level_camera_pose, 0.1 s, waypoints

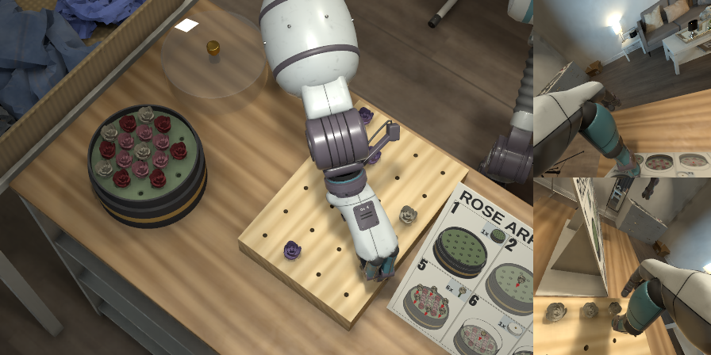R 137 1326 525, -1 100 -1, 36 -1 -93, 29, tips 21 24 154, 22 92 155, 9 54 93. L 387 1146 290, 0 100 0, 30 0 95, 119, tips 21 13 152, 30 -130 154, 6 -130 154. Camera 1441, -2 89 45, 100 3 0
R534832381499600499536499407029t500500500i500500500m500500500 L597787322500600500530500595119t500500500i500500500m500500500

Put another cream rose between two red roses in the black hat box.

R534834381499600499535499406021t500506500i500494500
